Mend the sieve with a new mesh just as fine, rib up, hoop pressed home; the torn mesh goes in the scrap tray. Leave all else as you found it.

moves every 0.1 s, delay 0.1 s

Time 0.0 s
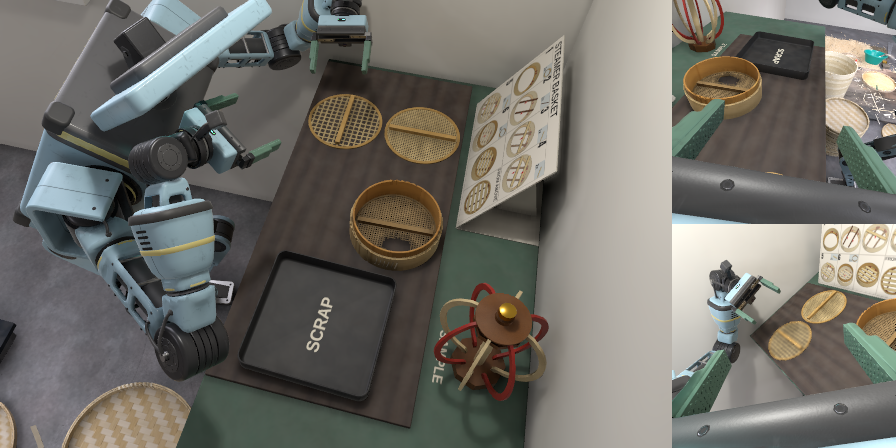C556 R465691436562534571567525430110e440725342 L501724507489537408402513517110e462764575

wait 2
B499499498
B498497496
B497496494
B497495492
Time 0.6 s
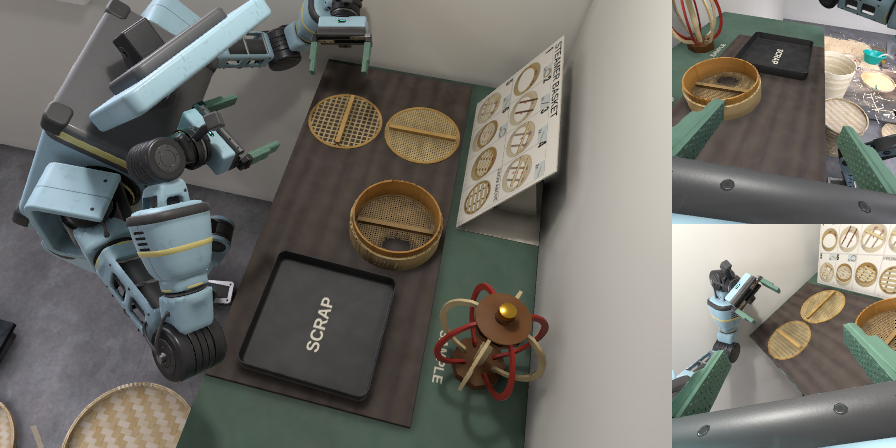C556 R464691435562534571566525430110e439725341 L501724505488537408402513518110e463764574

B496494490
B495493489
B495492488
B495492487
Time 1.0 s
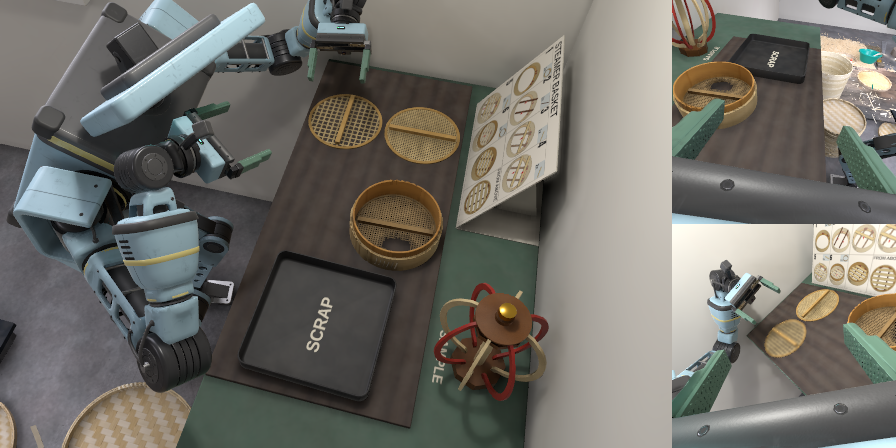C556 R461691430564534569565525428110e433725337 L500724500486537408403513520110e463764569

B494491487
B494491487
B494492487
B495492487
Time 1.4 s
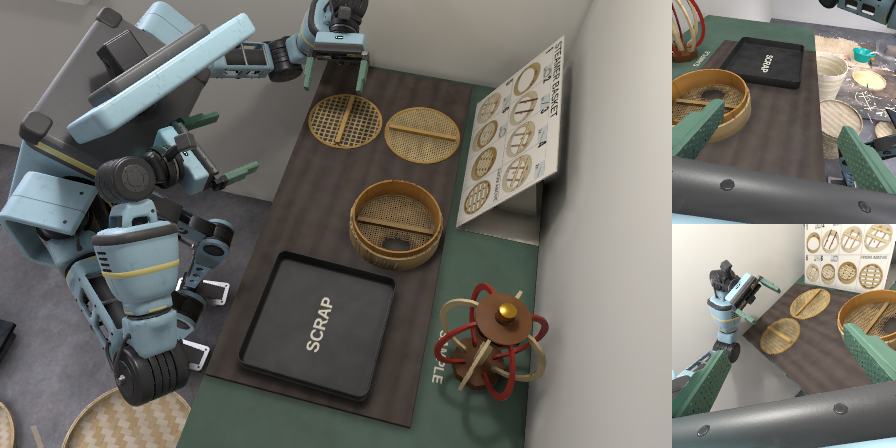C556 R456691423567534566561525425110e425725332 L498724491482537409404513525110e464764562

B495493488
B495493490
B496494491
B497495492
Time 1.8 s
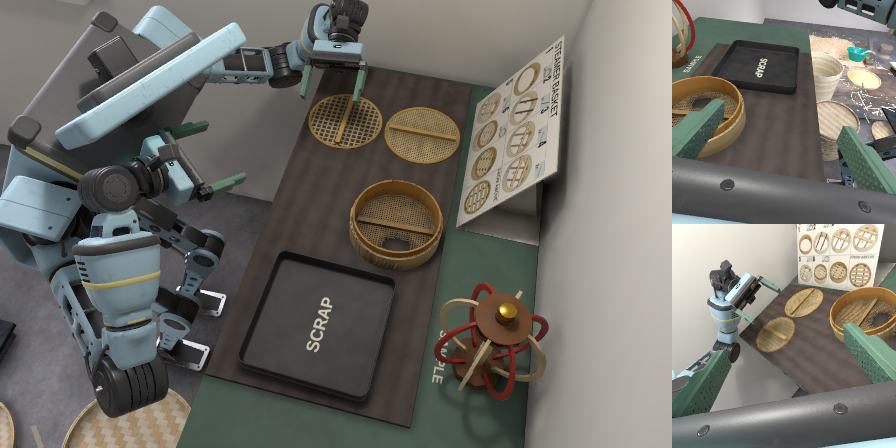C556 R451691417569534564559525423110e417725327 L496724484478537410405513528110e465764556

B498496494
B498497496
hold
hold
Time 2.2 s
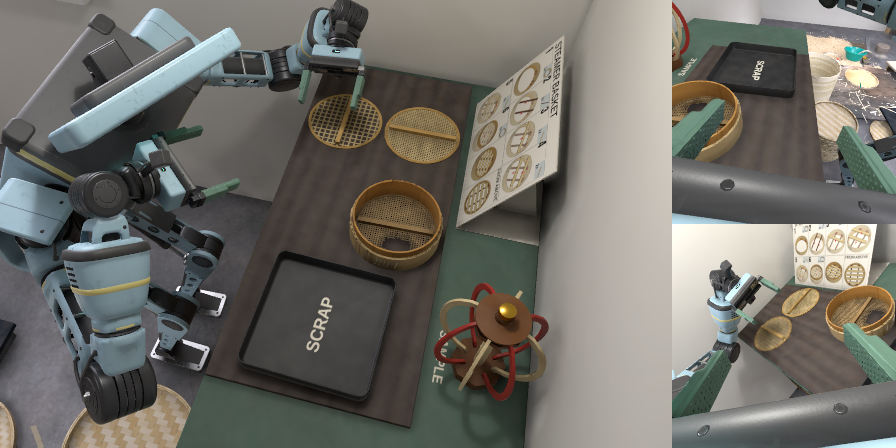C556 R450691415570534563558525422110e413725325 L495724480477537410405513529110e465764553

B500500499
B499499498
B498498496
B498497496
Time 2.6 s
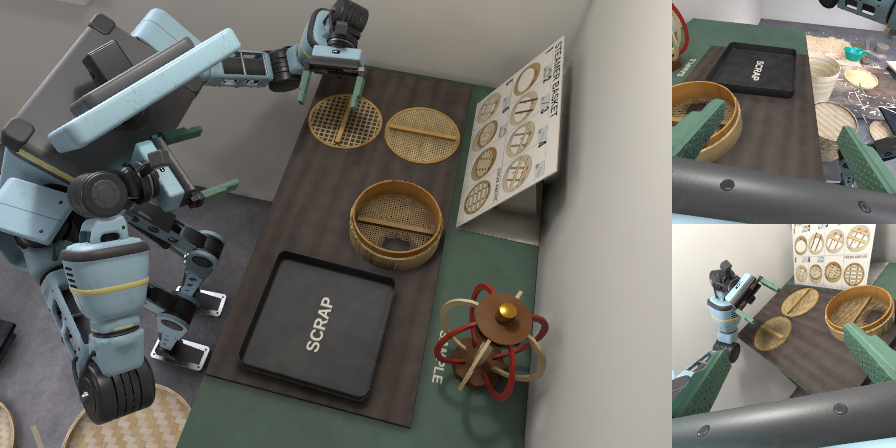C556 R449691414570534563557525422110e413725324 L495724480477537410405513530110e465764552

B498496495
B498496494
B497496493
B497496494
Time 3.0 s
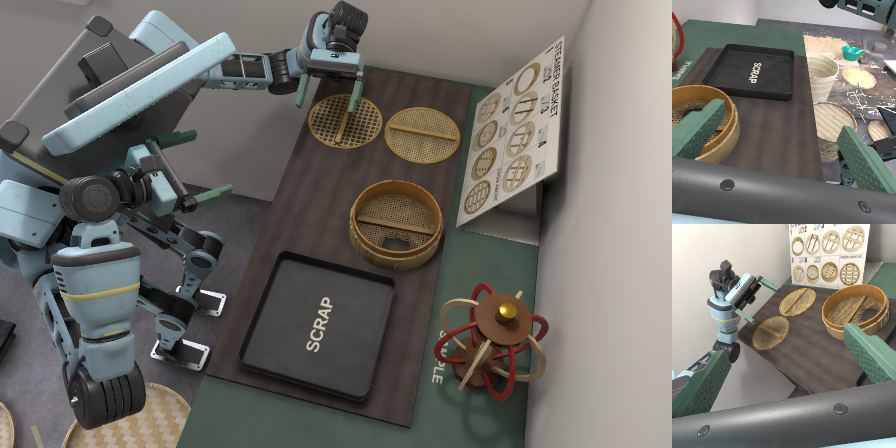C556 R447691411571534561556525421110e409725323 L494724476475537410406513531110e465764550

B497496494
B497496494
B497496493
B498496494
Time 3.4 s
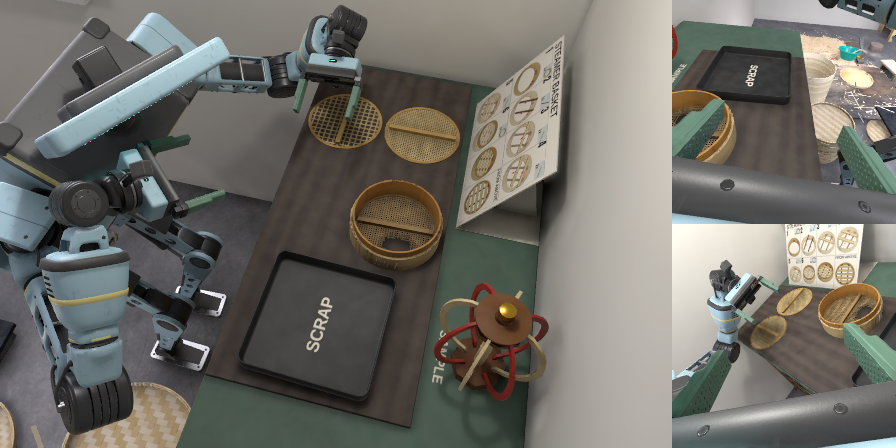C556 R444691409572534560555525420110e405725320 L492724473474537411406513533110e465764546

B498497495
B498497496
B499498497
B499498498
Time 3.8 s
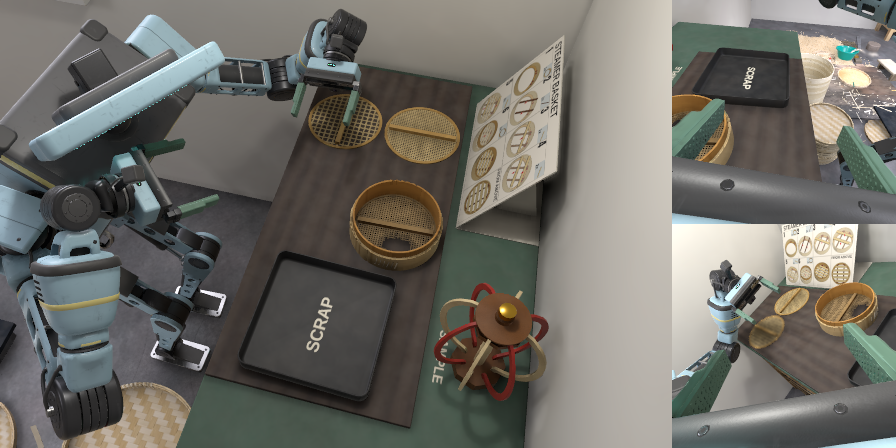C556 R442691406573534559553525419110e401725319 L491724470472537411407513535110e465764544

hold
B500500500
hold
hold
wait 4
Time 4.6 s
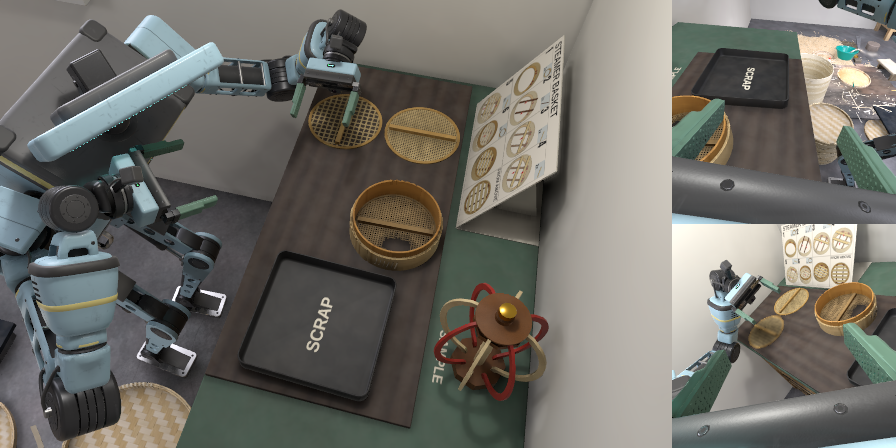C556 R442691406573534559553525419110e401725318 L491724469472537411407513535110e465764543

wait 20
R513507501498501500460 L506501498505501503460
R527516502496502501460 L512502495511502506460
R541524502495503502460 L519503491517503509460e520465492
R549528502493504502460 L524505488521503510460e522454491
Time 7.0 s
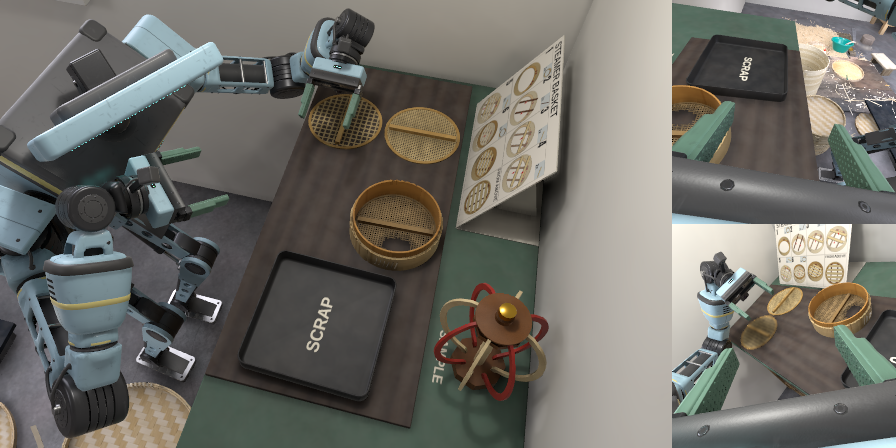C556 R447694407574536557552523418093e403727320 L493724468469542415407506537092e468760541

R553531503493505502460 L528507487524500509460e522450486
R553532503493506503466 L530509484525498508460e520451478
R554533502493506503500 L533512478525494504460e517452473
R554532501493507503500 L536515473523489500466e513455472
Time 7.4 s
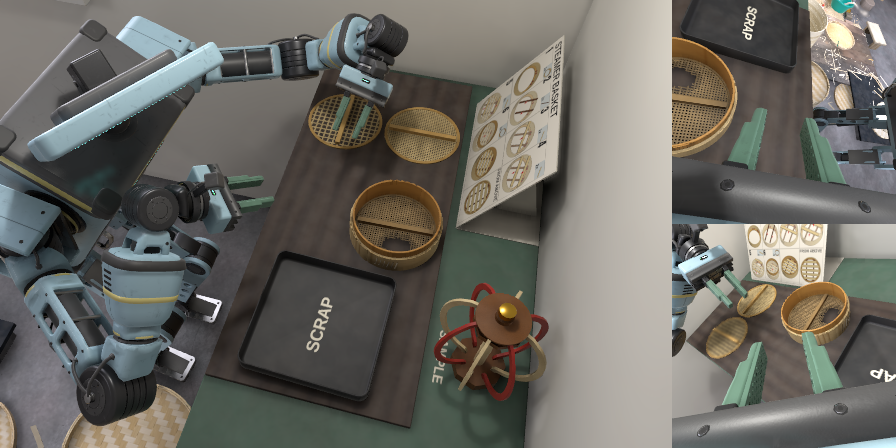C556 R472709408576546546544516412030e410732325 L507728461460565436409478534027e477740535

R553533501494507503500 L535519469518484495500e508471475
R553533501494508503500 L533521466513480491500e504486480
R553533500494508504500 L527521466506477489500e502501490
R553534500494508505500 L523519468501476488500
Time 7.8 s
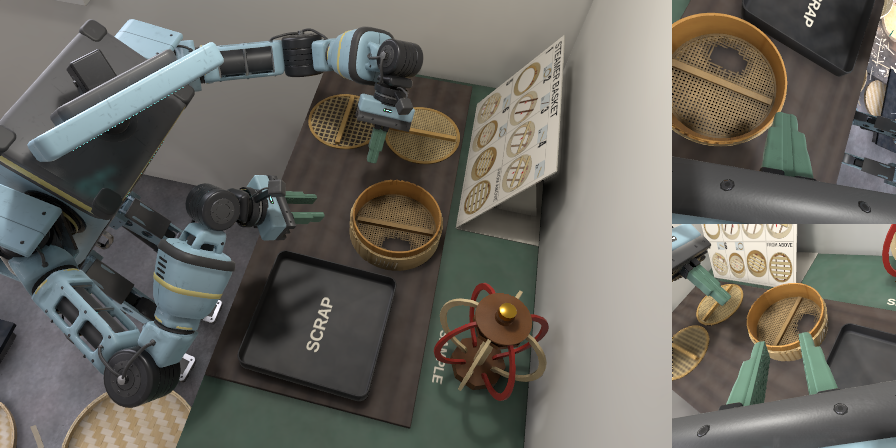C556 R495723408577554534534509406030e419736333 L521736448480582446402479505000e481727524

R552534500494509505500 L519519471498476488500
R552534500495509504500 L515517473496476488500
R550533499495509504500 L512516475494477489500
R546531498495509505500 L509512478492479491500
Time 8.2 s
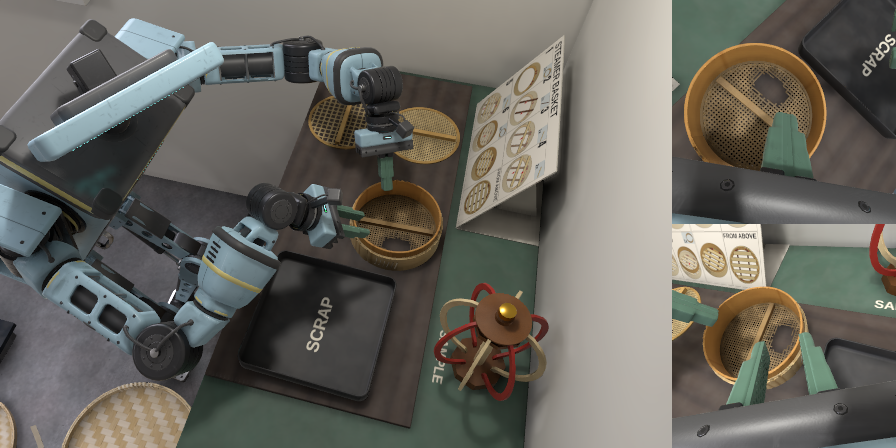C556 R517738408576562520522504403030e427737345 L528744436513581443405495470000e481731524

R535523498497507504500 L506509484493485493500
R523515499498505502500 L504506490495490495500
R511506499499503501500
R504501500
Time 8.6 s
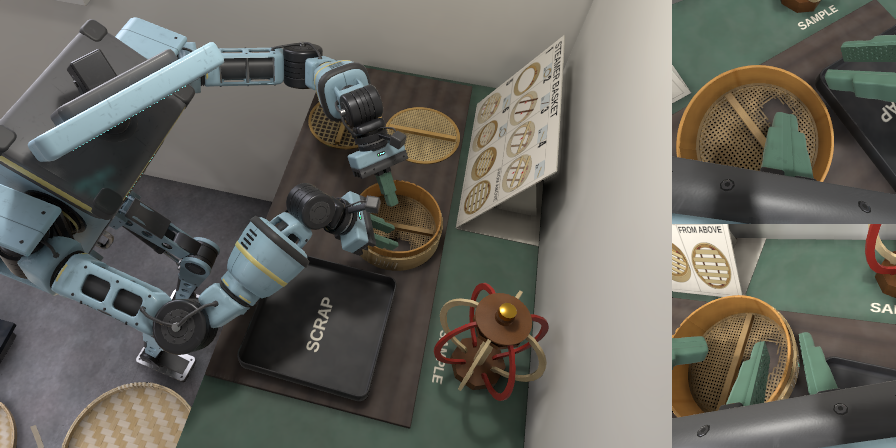C556 R530748408574567510513500401030e434737356 L531748430532574441413500452000e481736525

L500500500500499500500
hold
hold
R506508500 L507503504505500502500
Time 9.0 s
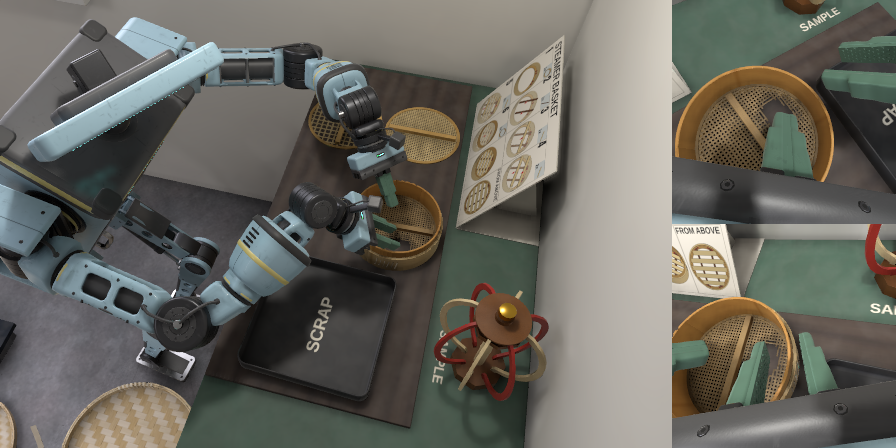C556 R531748408574567509513500401030e434737357 L531748430533574442413500451000e481736525

R513518501 L514508507509500505500
R517526502 L517518507510500506500
R516527503 L516528506510501506500
R512524502 L511537502
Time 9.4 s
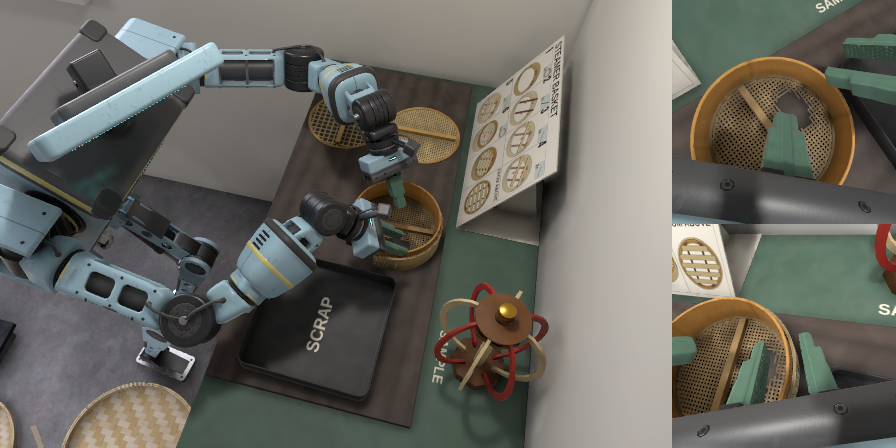C556 R536756408573567509513500401030e435739360 L537753432527583451413500451000e482734520

R507519501 L506539497502500501500
R504515501 L503535496
R503513500 L502525497
R502507500 L501514498
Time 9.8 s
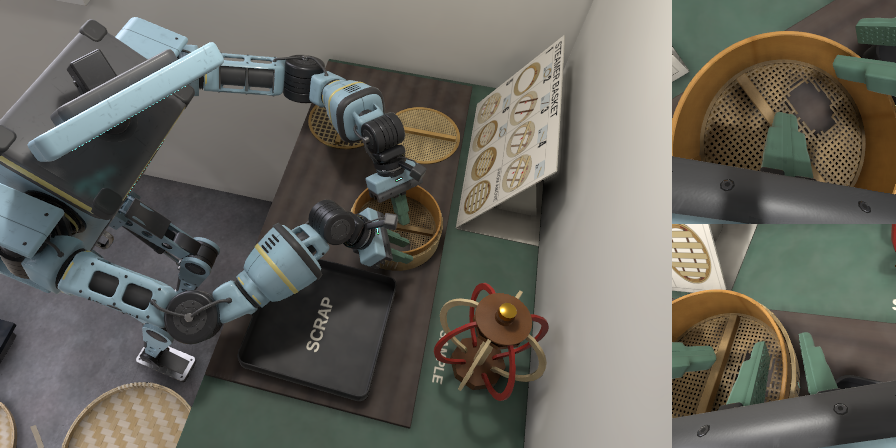C556 R539764409573567509513500401030e435743363 L539768431525585454413500451000e481739517

hold
hold
R499500500
hold
R500500500500500500470
